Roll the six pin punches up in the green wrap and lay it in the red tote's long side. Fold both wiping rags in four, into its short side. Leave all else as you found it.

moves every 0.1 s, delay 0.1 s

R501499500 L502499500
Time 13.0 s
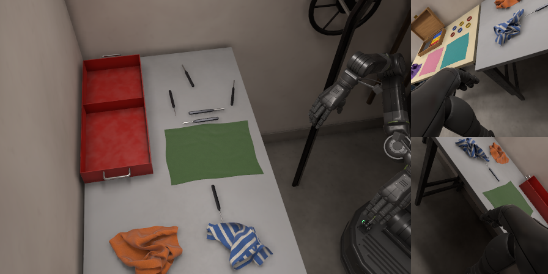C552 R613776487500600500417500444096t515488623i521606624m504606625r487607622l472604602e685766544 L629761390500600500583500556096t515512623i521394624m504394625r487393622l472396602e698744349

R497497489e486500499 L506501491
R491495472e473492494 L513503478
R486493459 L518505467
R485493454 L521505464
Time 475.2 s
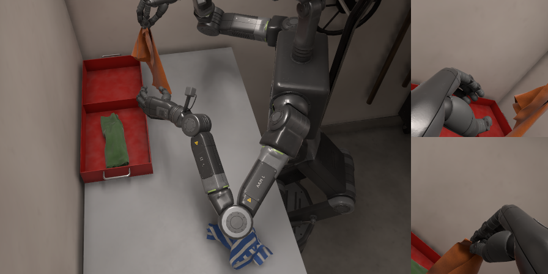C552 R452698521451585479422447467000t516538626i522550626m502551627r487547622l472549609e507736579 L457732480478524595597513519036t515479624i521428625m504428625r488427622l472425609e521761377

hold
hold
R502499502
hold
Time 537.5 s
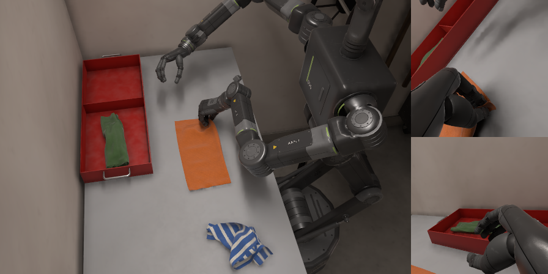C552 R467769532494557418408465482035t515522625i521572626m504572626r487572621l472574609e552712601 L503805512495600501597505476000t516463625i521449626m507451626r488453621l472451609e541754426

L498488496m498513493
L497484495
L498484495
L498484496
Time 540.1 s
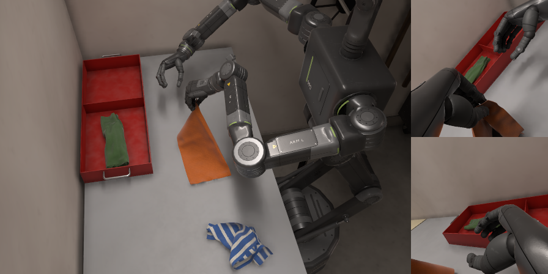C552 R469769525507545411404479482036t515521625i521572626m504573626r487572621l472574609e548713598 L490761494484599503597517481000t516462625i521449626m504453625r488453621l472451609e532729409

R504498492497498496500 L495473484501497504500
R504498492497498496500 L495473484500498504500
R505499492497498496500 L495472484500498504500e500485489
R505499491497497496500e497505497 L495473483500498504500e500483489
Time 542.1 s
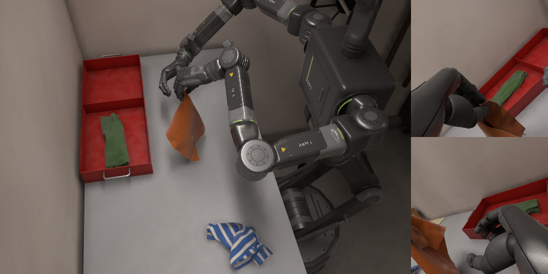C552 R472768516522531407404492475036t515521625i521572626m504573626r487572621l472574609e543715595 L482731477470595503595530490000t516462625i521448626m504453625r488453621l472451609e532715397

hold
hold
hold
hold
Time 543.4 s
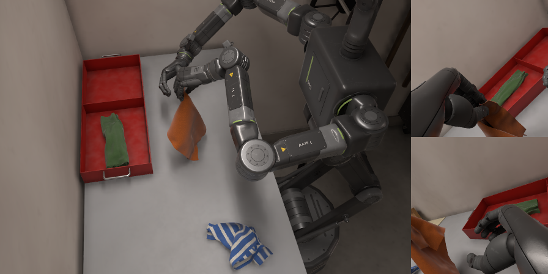C552 R472768516522531407404492475036t515521625i521572626m504573626r487572621l472574609e543715595 L482731477470595503595530490000t516462625i521448626m504453625r488453621l472451609e532715397

hold
hold
hold
hold
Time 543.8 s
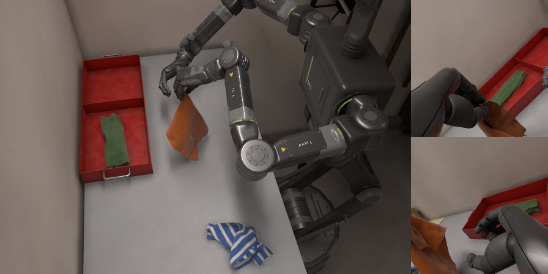C552 R472768516522531407404492475036t515521625i521572626m504573626r487572621l472574609e543715595 L482731477470595503595530490000t516462625i521448626m504453625r488453621l472451609e532715397

hold
hold
R506495488500504500500t500499500i500501500r500501500l500501500
R511491476500508500500
R515489469500510500500 L502499499501500501500
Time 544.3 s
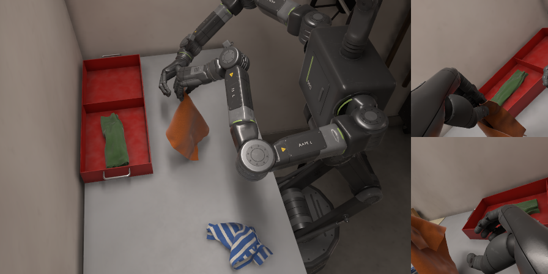C552 R473767513519531407403492478037t515521625i521573626m504573626r487573621l472575609e545716596 L482731477470595503595530490000t516462625i521448626m504453625r488453621l472451609e532715397

R514489470500510501500
R513489471500509500500
R512490472500508500500
R510492478500507500500
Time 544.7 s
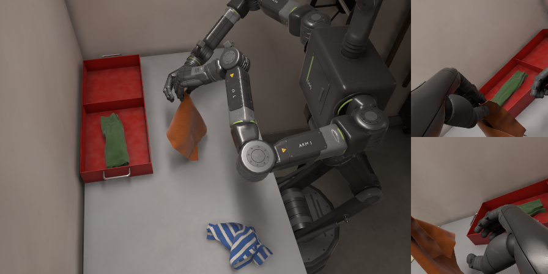C552 R477763501506531405401492491038t515520625i521573626m504573626r487573621l472575609e550723599 L482731477469595503595531490000t516462625i521448626m504453625r488453621l472451609e532716397

R508496486
R506495488500502501500
R505495488500502501500
R505497490500503500500e517544493
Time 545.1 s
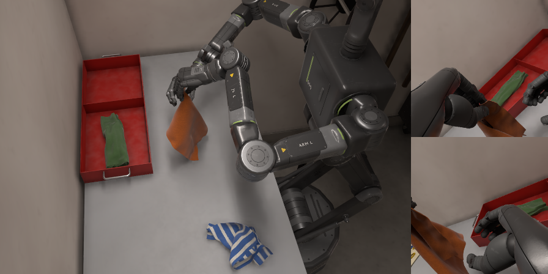C552 R480761495501531405400491496038t515520625i521573626m504573626r487573621l472575609e554736598 L482731477469595503595531490000t516462625i521448626m504453625r488453621l472451609e532716397

R504496493500503500500e516540492
R504496492500503500500e512533490
R504496489500503501500
R504496485499503501500
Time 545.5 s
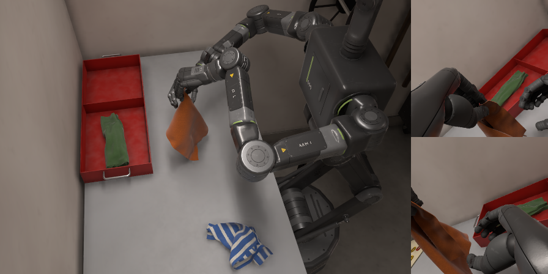C552 R481760492497531405400492500038t515520625i521573626m504573626r487573621l472575609e559751594 L482731477469595503595531490000t516462625i521448626m504453625r488453621l472451609e532716397

R505498483499503500500
R505498483500503500500
R505499483
R505499483500502500500
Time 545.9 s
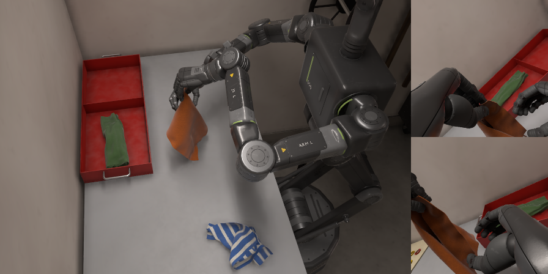C552 R482760485493531405400491504038t515520625i521573626m504573626r487573621l472575609e561761587 L482731477469595503595531490000t516462625i521448626m504453625r488453621l472451609e532716397

R505499483500503500500
R505498485
R503498490
hold
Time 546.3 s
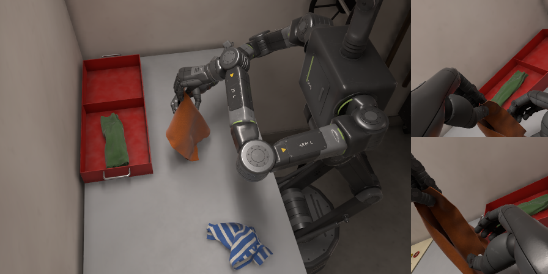C552 R483760479491531405401492507038t515520625i521573626m504573626r487573621l472575609e562768580 L482731477469595503595531490000t516462625i521448626m504453625r488453621l472451609e532716397

hold
hold
hold
R502499499
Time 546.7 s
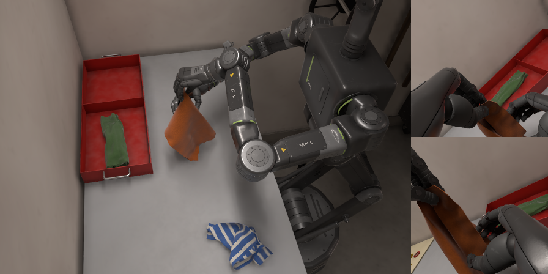C552 R483760479491531405401492507038t515520625i521573626m504573626r487573621l472575609e561768580 L482731477469595503595531490000t516462625i521448626m504453625r488453621l472451609e532716397

hold
hold
hold
hold
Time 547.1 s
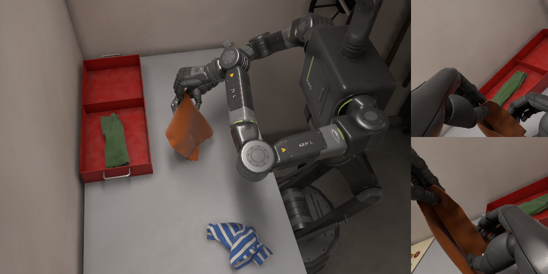C552 R483760479491531405401492507038t515520625i521573626m504573626r487573621l472575609e562768580 L482731477469595503595531490000t516462625i521448626m504453625r488453621l472451609e532716397

hold
hold
hold
hold
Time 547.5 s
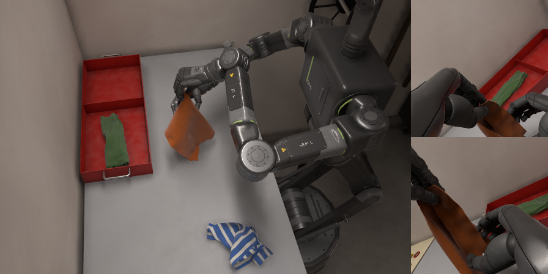C552 R483760479491531405401492507038t515520625i521573626m504573626r487573621l472575609e561768580 L482731477469595503595531490000t516462625i521448626m504453625r488453621l472451609e532716397

hold
hold
hold
hold
hold
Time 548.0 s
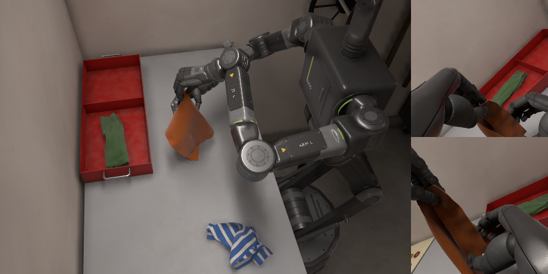C552 R483760479491531405401492507038t515520625i521573626m504573626r487573621l472575609e561768580 L482731477469595503595531490000t516462625i521448626m504453625r488453621l472451609e532716397

hold
Rt500504500i500497500m500497500r500498500l500498500
Rt500506500i500494500m500494500r500495500l500496500
Rt500506500l500496500
Rt500505500i500494500m500494500r500496500l500495500
Rt500505500i500494500m500494500r500496500l500495500
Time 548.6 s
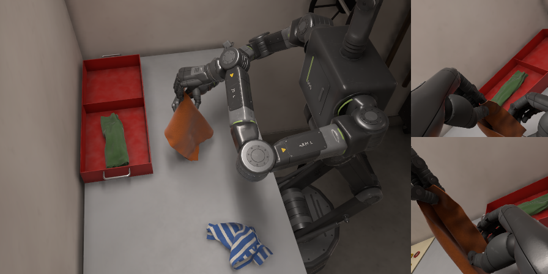C552 R483760479491531405401492507025t515527625i521567626m504567626r487568621l472571609e561768580 L482731477469595503595531490000t516462625i521448626m504453625r488453621l472451609e532716397

Rt500505500i500494500m500494500r500496500l500495500
Rt500505500i500494500m500494500r500496500l501494500
Rt500505500i500494500m500494500r500496500l501494500
Rt500505500i500494500m500494500r500496500l500494500
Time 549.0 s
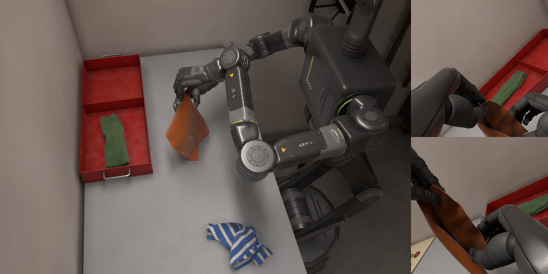C552 R483760479491531405401492507012t515532625i521560626m504559626r487564621l473564609e561768580 L482731477469595503595531490000t516462625i521448626m504453625r488453621l472451609e532716397

Rt500505500i500494500m500494500r500496500l500494500
Rt500505500i500494500m500494500r500496500l500494500
Rt500505499i500493499m500494499r500496500l500494500
Rt500506500i500493499m500494500r500495500l500494500
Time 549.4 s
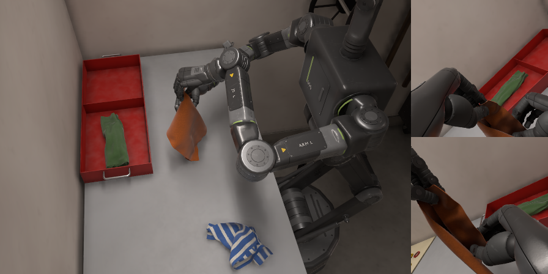C552 R483760479491531405401492507000t515537625i521553626m504552626r487559621l472556610e561768580 L482731477469595503595531490000t516462625i521448626m504453625r488453621l472451609e532716397

Ri500494498m500494499r500495500l500494500
Rr500495500l500494500
Rt502520493i498489496m500494497r500491500
Rt504535483i497482492m501491494
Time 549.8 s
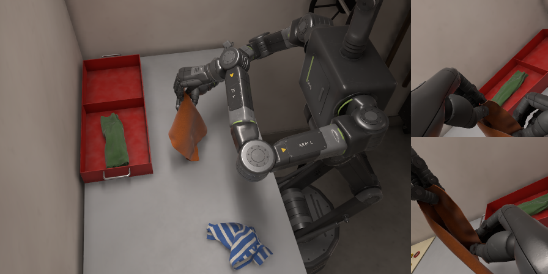C552 R483760479491531405401492507000t515537626i522551626m504549626r487552622l472549610e561768580 L482731477469595503595531490000t516462625i521448626m504453625r488453621l472451609e532716397

Rt506545473i496475487m501487492
Rt506544474i497475487
R502499499500501500500
hold
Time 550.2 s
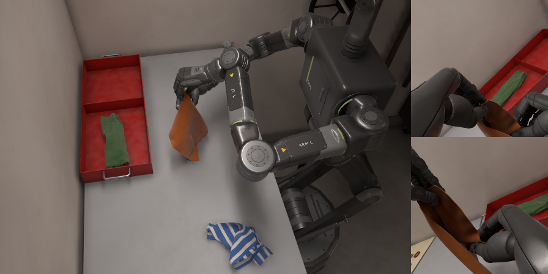C552 R483760479490531405401492508000t515539625i522551626m505549626r487547621l472548610e562768580 L482731477469595503595531490000t516462625i521448626m504453625r488453621l472451609e532716397

hold
hold
hold
R501500499
hold
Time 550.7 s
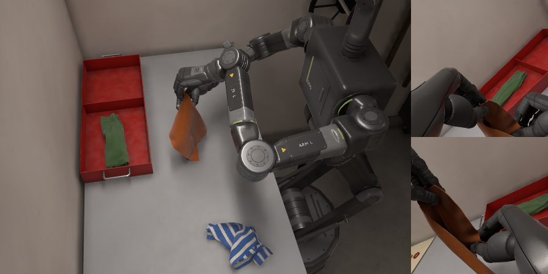C552 R483760479490531405401492508000t515539625i521551626m505549626r487547621l472548610e562768580 L482731477469595503595531490000t516462625i521448626m504453625r488453621l472451609e532716397

hold
R502499499
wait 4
R496489507505501505500 L498492498500501502500
R490478514511502510500 L495485497500503504500
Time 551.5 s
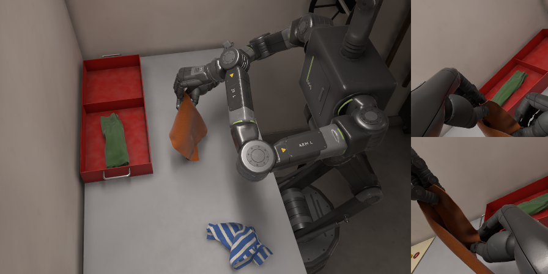C552 R483759480489533406401490508000t515539625i521551626m505549626r487547621l472548610e562768581 L482731477468595503594532490000t516462625i521448626m504453625r488453621l472451609e532716397

R487471518514503512500 L493481496500504505500
R488471517514503512500 L494483496501504505500
R487470516514503512500 L493483495501503506500
R487469515514503512500 L493483496501504506500
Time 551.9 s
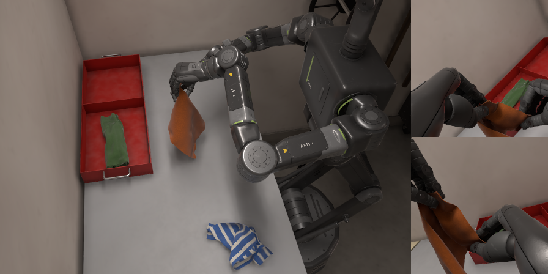C552 R477748488478548415404472509000t515539625i521551626m505549626r487547621l472548610e556759585 L478724476462592506591539485000t516461624i521448626m504453625r488453621l472451609e533714395

R486468514513502512500 L492483496501504506500
R486466513514502512500 L492482497501504506500
R485465512514503512500e483474505 L491482497501504506500
R485464511514503512500 L491483497502504506500e502495495
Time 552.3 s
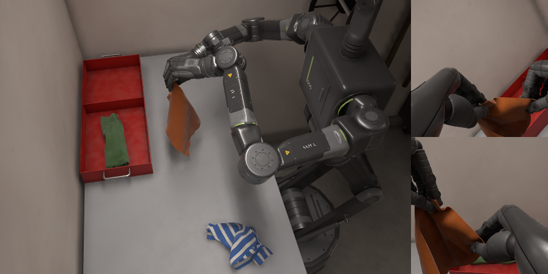C552 R470736494467559427410456505000t515539625i521551626m505549626r487547621l472548610e550750588 L474717476455589510587546481000t516461624i521448626m504453625r488453621l472451609e534712393

R484465509513503512500 L489484496502504506500e502496495
R482465507513503512500 L488484496502504506500e502498495
R480465504514503512500 L487484496502504507500e502499495
R479465503514503512500 L486485496502503507500
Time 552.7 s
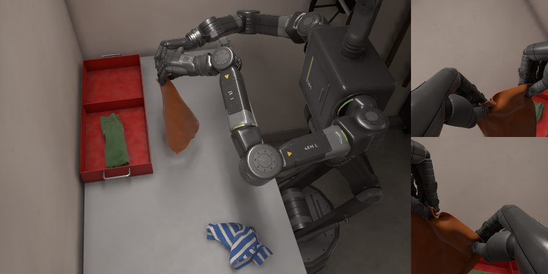C552 R462722498454566440419442498000t515539625i521551626m505549626r487547621l472548610e542741587 L468711475449585515581553477000t516461624i521448626m504453625r488453621l472451609e535711390

R478466500514503512500 L484486496502503507500
R477467499513503512500 L482487496502503508500
R474470498513503511500 L479488495502503508500
R471474497512502510500 L477490495502503508500
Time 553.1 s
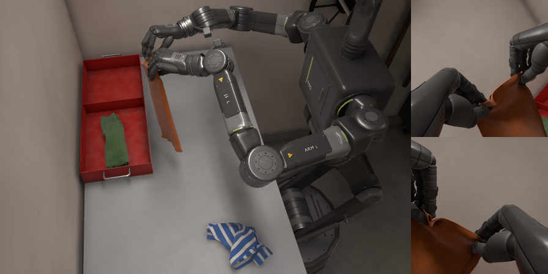C552 R451710499442568455428431489000t515539625i521551626m505549626r487547621l472548610e534734581 L460706474441579519575562476000t516461624i521448626m504453625r488453621l472451609e535712390

R467479497510502509500 L473492495502502508500
R464484497508502508500 L469494495503501508500
R463488496507502507500 L466496495503501507500
R462490495506502506500e486487480 L466497495502501507500e496503510
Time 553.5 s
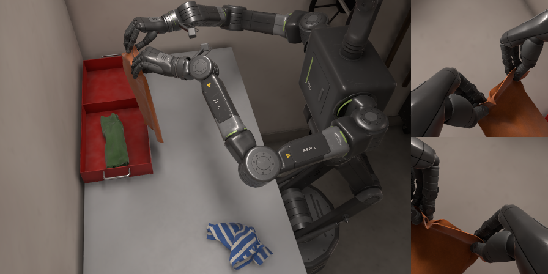C552 R437703498434567465435426481000t515540625i521551626m505549626r487547621l472548610e527729573 L447703474434571524567570476000t516461624i521447626m504453625r488453621l472451609e534714393

R462491495506502506500 L466497495502500508500e496503512
R464492495505501506500 L468497495503500507500
R477495497504501504500 L480499496502500505500
L493500497
